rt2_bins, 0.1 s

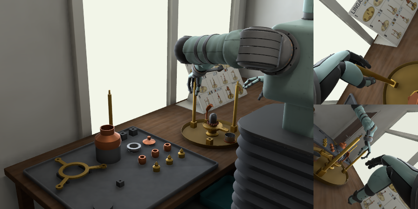R 378 -370 152, 36 52 -78, 44 64 63, 81, tips 13 -9 103, 20 89 104, 5 89 105. L 530 -127 178, 0 0 -100, -94 34 0, 23, tips 12 -21 105, 21 -57 106, 5 -56 105. Base. Camera -409 1063 698, 66 -66 -36, -71 -70 0

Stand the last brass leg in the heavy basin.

0 128 128 128 128 128 128 0 128 128 128 128 128 128 128 128 128 128 128 128 128 128 128 173 128 128 128 128 128 128 128 128 128 128 128 128
